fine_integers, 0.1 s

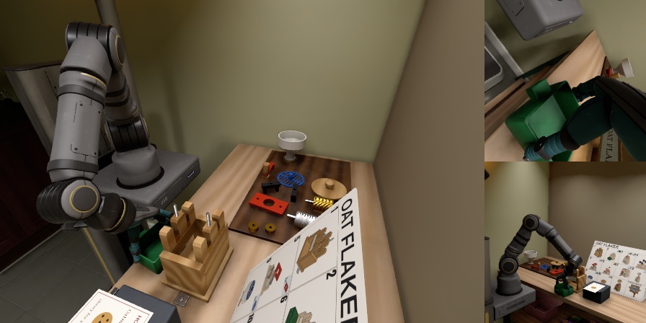R 293 -208 38, 25 -4 -97, 1 100 -3, 81, tips 24 -12 102, 14 93 102, 1 85 105. Base. Camera 606 -464 453, -31 80 -51, 94 35 -2
29286,-20798,3847,119,28927,-517,8060,2375,-1183,10240,1428,9293,10241,79,8550,10514,0,0,0

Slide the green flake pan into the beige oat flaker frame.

29334,-20811,3624,110,28913,-493,7522,2474,-1183,10240,1528,9293,10240,79,8450,10513,14,-5,1
